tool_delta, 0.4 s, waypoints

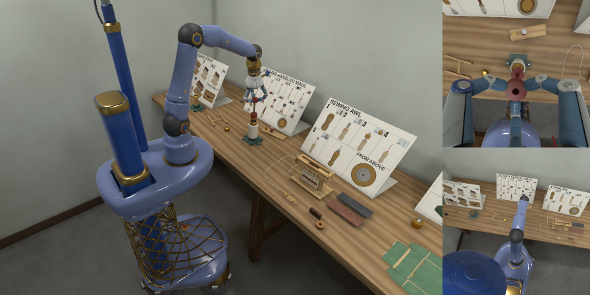R 156 612 1216, 8 99 12, 14 11 -98, 30, tips 0 -24 132, 20 10 132, -20 10 131. Base. Camera 1659, -1 60 80, 100 3 0

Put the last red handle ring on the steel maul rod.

R495505545500500500485t500505498i496496497m504497497 B500500500
